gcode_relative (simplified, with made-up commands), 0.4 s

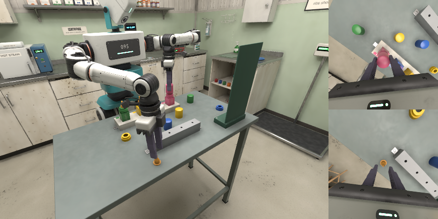R 651 -188 67, 6 3 -100, -45 89 0, 41. L 357 151 150, 0 0 -100, 66 -75 0, 45. Base. Camera 1004 -437 485, -67 56 -49, 65 76 -3

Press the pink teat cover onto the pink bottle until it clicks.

T2 G91 G1 X0.8 Y0.0 Z-6.7 A0.0 B0.0 C-13.1 S31.8
